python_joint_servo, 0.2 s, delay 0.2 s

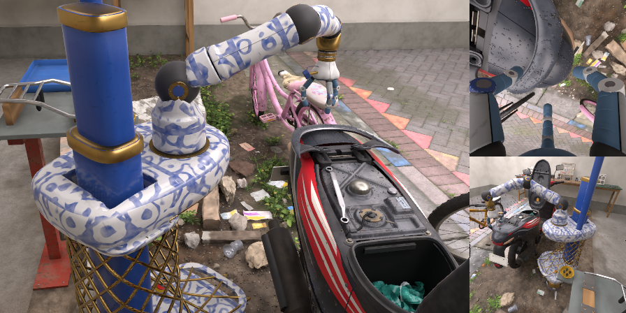R joints 42 63 62 75 -58 78 -28, 601 -117 111, -6 -7 -100, 65 76 -9, 89, tips 0 -52 147, 46 27 146, -45 26 147. Torso joints 478. Base. Camera -696 -799 705, 68 55 -49, 64 -77 3
arm.servo_j([0.736, 1.105, 1.081, 1.301, -1.006, 1.363, -0.494])
arm.gripper.move(0.089)
arm.move_thumb(0.000, -0.052, 0.147)
arm.move_index(0.046, 0.027, 0.146)
arm.move_middle(-0.045, 0.026, 0.147)
torso.move(0.478)
base.move(0.000, 0.000, 0.000)

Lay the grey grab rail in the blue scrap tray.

arm.servo_j([0.729, 1.149, 1.064, 1.307, -1.052, 1.357, -0.477])
arm.gripper.move(0.075)
arm.move_thumb(0.000, -0.044, 0.146)
arm.move_index(0.036, 0.021, 0.146)
arm.move_middle(-0.036, 0.020, 0.146)
